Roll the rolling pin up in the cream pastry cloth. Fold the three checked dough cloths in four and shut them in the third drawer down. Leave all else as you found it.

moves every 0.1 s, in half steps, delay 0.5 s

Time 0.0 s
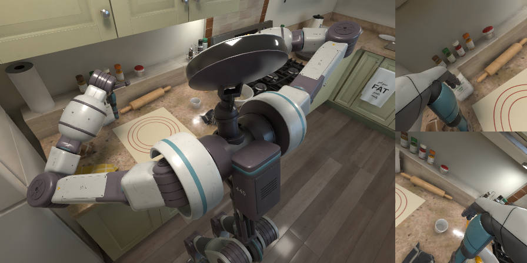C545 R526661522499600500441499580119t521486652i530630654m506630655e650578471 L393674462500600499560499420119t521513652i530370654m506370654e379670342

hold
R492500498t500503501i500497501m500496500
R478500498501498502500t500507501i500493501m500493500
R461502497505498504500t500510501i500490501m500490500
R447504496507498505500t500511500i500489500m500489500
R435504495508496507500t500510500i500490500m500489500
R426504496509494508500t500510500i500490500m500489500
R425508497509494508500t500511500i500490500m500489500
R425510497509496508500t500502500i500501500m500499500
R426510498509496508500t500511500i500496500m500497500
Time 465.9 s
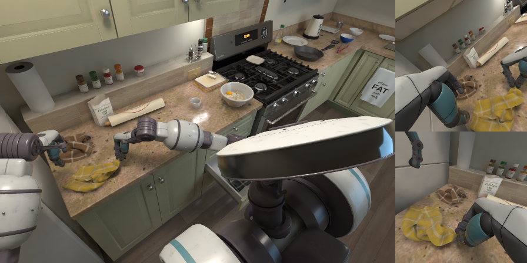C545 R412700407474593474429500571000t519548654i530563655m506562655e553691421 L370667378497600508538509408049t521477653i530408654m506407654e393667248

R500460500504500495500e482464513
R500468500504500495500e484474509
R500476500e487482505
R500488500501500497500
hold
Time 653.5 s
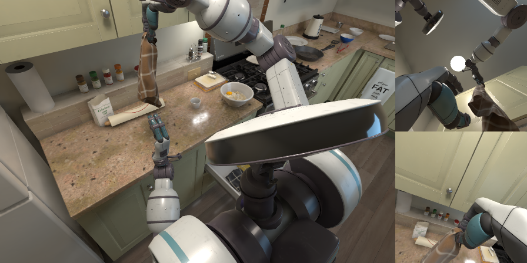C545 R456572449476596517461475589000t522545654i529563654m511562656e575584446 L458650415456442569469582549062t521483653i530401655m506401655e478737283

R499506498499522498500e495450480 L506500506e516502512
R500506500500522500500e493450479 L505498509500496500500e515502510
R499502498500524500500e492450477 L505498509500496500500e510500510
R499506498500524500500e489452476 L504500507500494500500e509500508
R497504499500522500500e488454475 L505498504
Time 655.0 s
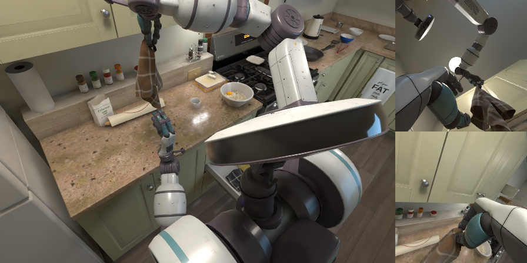C545 R455576449488596527512475596000t521546654i528563654m504559654e568558433 L461649419449442564464582545062t521483653i530401655m506401655e484737289

hold
hold
hold
hold
hold
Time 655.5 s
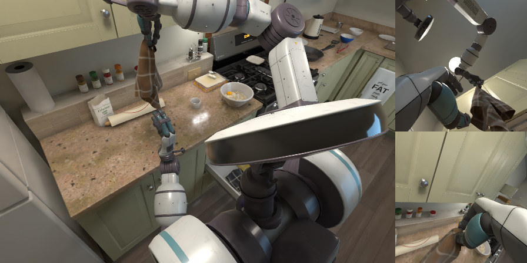C545 R456576449489596527513475596000t521546654i528563654m504559654e568557432 L461649420449442564464582545062t521483653i530401655m506401655e484737289

hold
hold
hold
hold
hold
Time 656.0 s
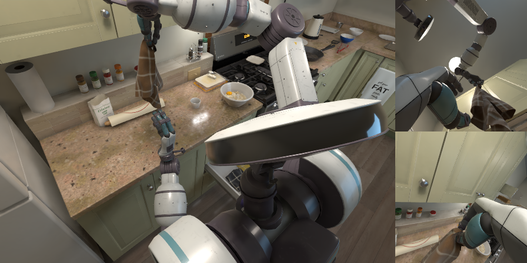C545 R455576449489596527513475596000t521546654i528563654m504559654e568557432 L461649420449442564464582545062t521483653i530401655m506401655e484737289

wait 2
L497496506
L492490514
L488480523
L485476529
L484470532
L482466533
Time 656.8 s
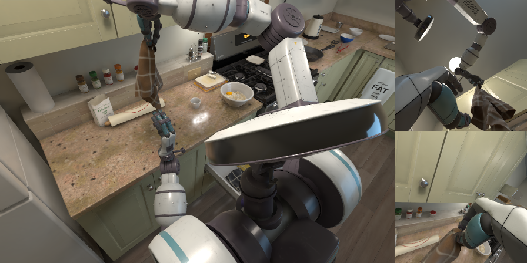C545 R455576449489596527513475596000t521546654i528563654m504559654e568557433 L461648420449442564464582545062t521483653i530401655m506401655e484737290

L481462531
L483462530e471484535
L484460528e459482533
L485458527e465482531
L488460523
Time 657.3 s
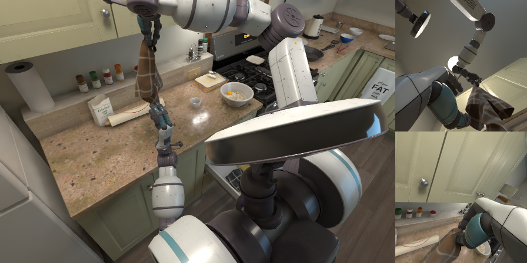C545 R455576449489596527513475596000t521546654i528563654m504559654e568557432 L456642427449442563464582545062t521483653i530401655m506401655e482734299

L490462519
L492470514e487488521
L496478509e482490513
L498488505e487494505
hold
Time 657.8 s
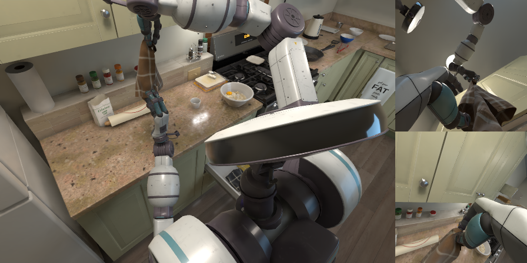C545 R455576449489596527513475596000t521546654i528563654m504559654e568557432 L452631435448442563464582545062t521483653i530401655m506401655e475730308

hold
hold
hold
hold
hold
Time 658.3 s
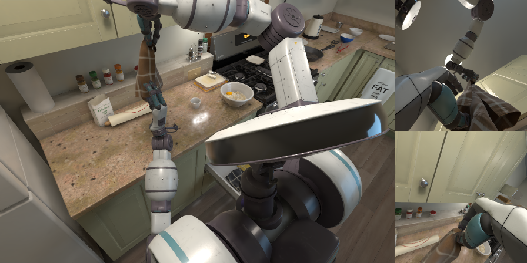C545 R455576449489596527513475596000t521546654i528563654m504559654e568557432 L451627437448442563464582545062t521483653i530401655m506401655e472728311

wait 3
Lt500496500i500501500m500501500
Lt500493500i500505500m500505500
Lt500493500
Lt500495500i500505500m500506500
Lt500496500i500506500m500506500
Lt500496500i500506500m500506500
Li500506500m500506500
Lt500496500i500506500m500506500
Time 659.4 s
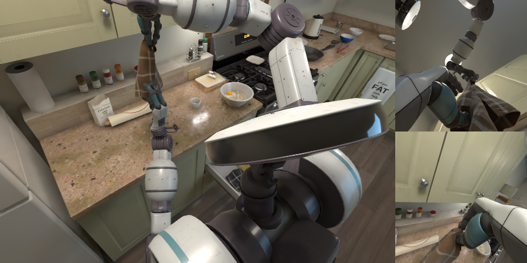C545 R455576449489596527513475596000t521546654i528563654m504559654e568557432 L451627437449442564464582545053t521478653i530404655m506405655e472728311

Lt500496500i500506500m500506500
Lt500496500i500506500m500506500
Lt500495500i500506500m500506500
Lt500495500i500506500m500506500
Lt500495500i500506500m500506500
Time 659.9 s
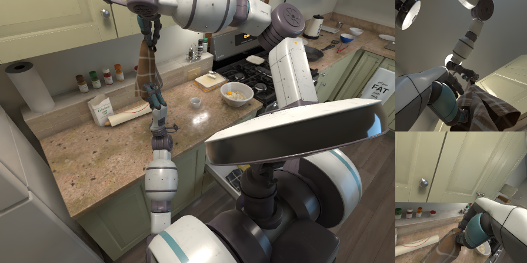C545 R455576449489596527513475596000t521546654i528563654m504559654e568557432 L451627437449442564464582545040t521473653i530412655m506413655e472728311

Lt500495500i500506500m500506500
Lt500495500i500506500m500506500
Lt500494500i500506500m500506500
Lt500495500i500507500m500506500
Lt500494500i500507500m500506500
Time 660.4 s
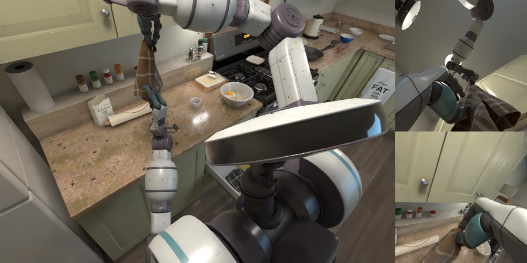C545 R455576449489596527513475596000t521546654i528563654m504559654e568557432 L451627437449442564464582545023t522466654i530422655m506423655e472728311

Lt500494500i500507500m500506500
Lt500494499i500507499m500506499
Lt500494500i500506499m500506500
Lt500495500
Lt500494500i500504499m500502500
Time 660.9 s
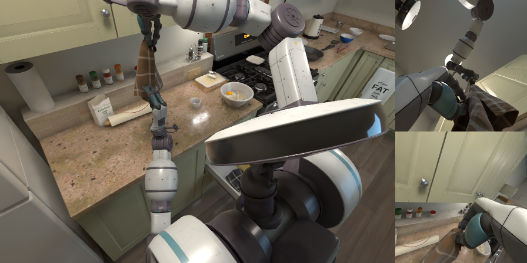C545 R455576449489596527513475596000t521546654i528563654m504559654e568557432 L451627437449442564464582545006t522458654i530432655m506432655e472728311

Lt500494498i500506498m500502499
Lt502480493i499514495m501506497
Lt504468486i498522490m501510494
Lt505462483i498526488m501512493
hold
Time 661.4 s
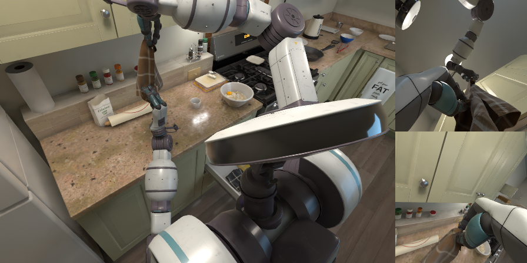C545 R455576449489596527513475596000t521546654i528563654m504559654e568557432 L451627437449442564464582545000t521454654i530436655m506439655e472728311

Lm502510494
hold
hold
hold
hold
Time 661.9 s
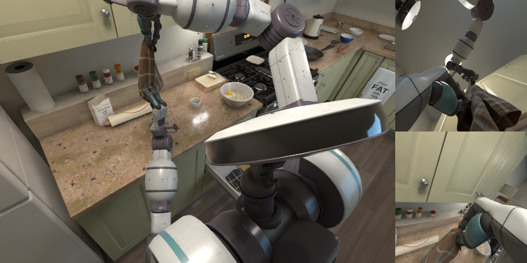C545 R455576449489596527513475596000t521546654i528563654m504559654e568557432 L451627437449442564464582545000t521452654i531438655m504442653e472728311

hold
hold
hold
hold
hold
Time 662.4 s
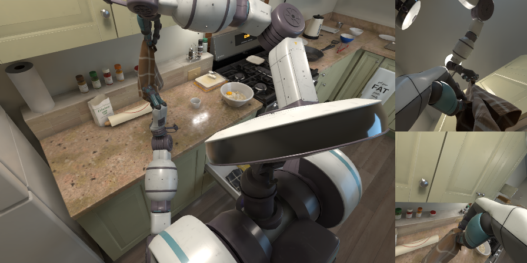C545 R455576449489596527513475596000t521546654i528563654m504559654e568557432 L451627437449442564464582545000t521452654i531438655m509440654e472727311

hold
hold
hold
hold
hold
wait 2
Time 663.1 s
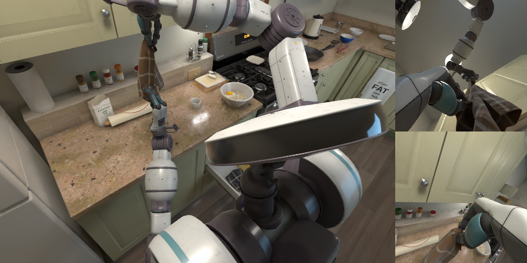C545 R455576449489596527513475596000t521546654i528563654m504559654e568557432 L451627437449442564464582545000t521452654i531438655m509440654e472727311

hold
Re504492495 L497498499497504499500
R501502502e507486492 L496496498494508497500
R503504501e509486492 L494494494491514496500
R505508502e510488494 L495494491488518495500
R505506502e511492496 L492492491486522496500
R504510502498500501500 L491494492485522494500
R504512502 L489494493484524493500
R505510504499500503500 L491490492484524493500
R505512504 L491492492484524495500
R504512502 L491492492484524495500
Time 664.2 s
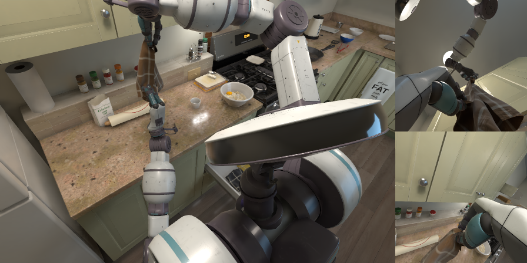C545 R456577450488596527513475596000t521546654i528563654m504559654e571554431 L450625436454449573471586542000t521452654i531438655m509440654e468728307

R504512502 L488490491485524494500
R504512502 L488492491485524494500
R505512504499500503500 L489492493485524494500
R505512504 L487494493483524494500
R505512504 L487492493483524494500
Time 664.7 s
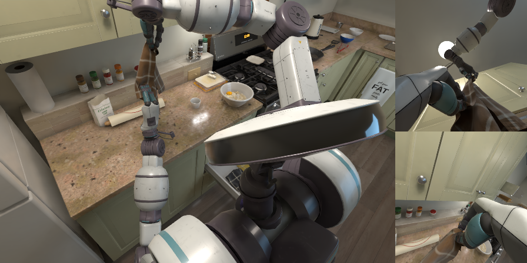C545 R457580450487596526514476596000t521546654i528563654m504559654e572556432 L449624435467461586483592535000t521452654i531438655m509440654e462729301

R504512502 L489492493483524494500
R503512501498500501500 L487492493480518493500
R503514501 L488494495475512493500
R505514504499500503500 L493492495474510494500
R506514506499500503500 L493492492474508494500
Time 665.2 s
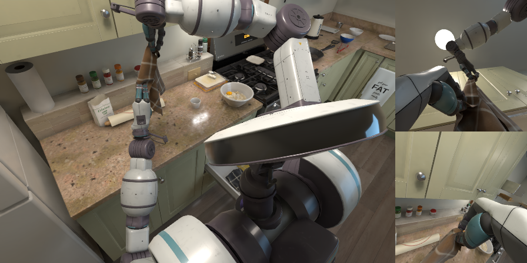C545 R458583451486596526514476596000t521546654i528563654m504559654e574558433 L446623434485475596494597524000t521452654i531438655m509440654e451726296

R505514504498500504500e511504503 L490492494473506492500
R502514503 L488494495471506493500
R502514503498500501500 L487492493471506493500e499486531
R502516503498500501500 L485494494471506493500e462478514
R499516503498500504500 L485492494473506492500e442470507
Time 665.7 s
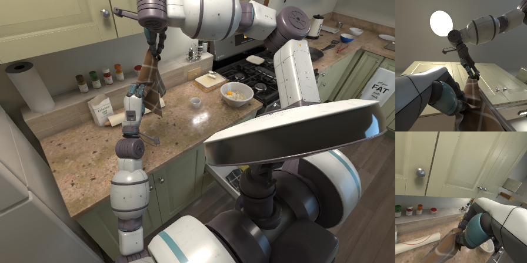C545 R459586452485596525514477596000t521546654i528563654m504559654e576561435 L444622432500497600503600503000t521452654i531438655m509440654e452726298

R502516503 L485492494471506493500e428464502
R503516505 L488492495471506493500e418456498
R503516505498500501500 L488492495472508495500
R502518503497498502500 L486492496472508495500
R502516503498498504500 L485492497471508493500
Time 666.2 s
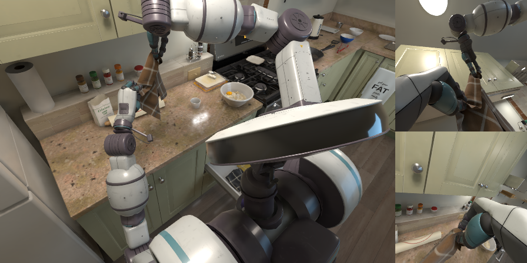C545 R460590453483596524515479597000t521546654i528563654m504559654e578562436 L441621431507522597508597478000t521452654i531438655m509440654e451723304

R502516503 L487492498471506493500
R504518502499500503500 L487494498471506493500
R504518502497500502500 L487494498471508493500
R505520504497500502500 L486494499471508493500
R503520505 L486494499473504492500
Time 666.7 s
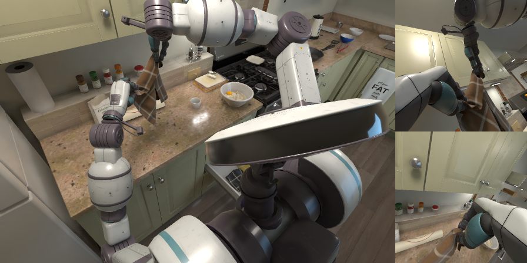C545 R460594454481596522514481597000t521546654i528563654m504559654e579564437 L438620430513542590511589456000t521452654i531438655m509440654e436714305

R502522503499500503500 L487496498474500491500
R504520502498500504500 L487498498477496488500
R505522502496498505500 L489496497478492485500
R504522502e514508504 L487496498477488483500
R504524502498500504500 L488498500477486483500
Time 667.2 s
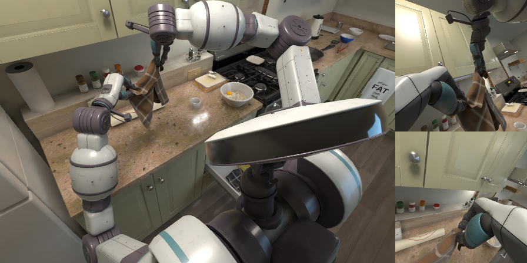C545 R461599455479596520514483597000t521546654i528563654m504559654e581568439 L435620429522563575512574434000t521452654i531438655m509440654e422701309

R503526501498500504500 L487498501479486484500
R504530502495498503500 L486498499479488484500e491474526
R505528504495498503500 L487496501478488485500
R505528504 L487498501478488485500
R504528502498500504500 L487498501478488485500
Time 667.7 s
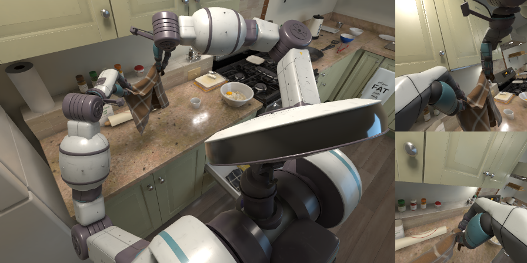C545 R462605455476595518514485598000t521546654i528563654m504559654e584571441 L432620427527575560525555420000t521452654i531438655m509440654e416690315

R503530501498500504500 L486500499479488484500
R503526501498498504500 L486498499480488486500
R504526502498498504500e513508502 L488498500481488488500
R502520503e510504501 L491498500485492490500
R504514502498500501500e504508502 L494498501489494493500
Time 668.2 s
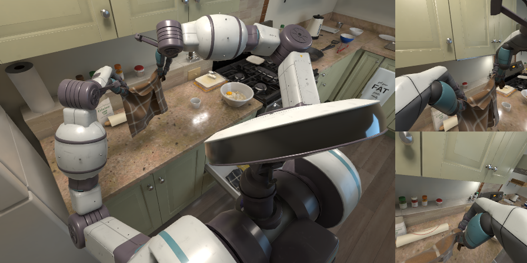C545 R462612456474595515513489598000t521546654i528563654m504559654e586575443 L429620427532580550540537416000t521452654i531438655m509440654e414684320

R502508499498500501500e501506502 L496500500
hold
hold
hold
R500500500
